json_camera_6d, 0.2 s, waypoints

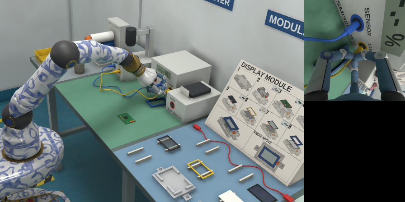R 52 -42 1617, 67 55 50, 72 -29 -63, 1, tips 0 -10 133, 5 3 131, -9 6 134. Base. Camera 847, 6 -85 -52
{"arm": {"position": [0.052, -0.042, 1.617], "rotation": [0.207, -0.782, 0.588, 0.718, -0.287, -0.634], "gripper": 0.001, "thumb": [0.000, -0.010, 0.133], "index": [0.005, 0.003, 0.131], "middle": [-0.009, 0.006, 0.134]}, "base": [0.000, 0.000, 0.000]}

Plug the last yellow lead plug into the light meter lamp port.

{"arm": {"position": [0.054, -0.042, 1.618], "rotation": [0.207, -0.782, 0.587, 0.717, -0.287, -0.635], "gripper": 0.000, "thumb": [0.000, -0.005, 0.130], "index": [0.002, 0.001, 0.129], "middle": [-0.002, 0.001, 0.129]}, "base": [0.000, 0.000, 0.000]}
